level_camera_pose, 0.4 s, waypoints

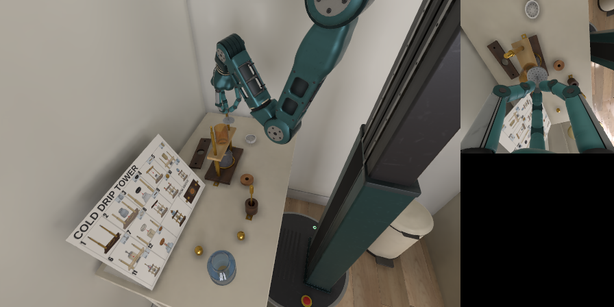R -41 444 699, 0 100 0, 38 0 -92, 8, tips 0 -13 152, 11 6 152, -10 6 152. Base. Camera 1474, -5 70 71, 100 7 0
R490611425500600500538500408008t500500500i500500500m500500500 B500500500

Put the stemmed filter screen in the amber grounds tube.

R482615423499600500539500408000t500508496i490494494m510494494 B499500500
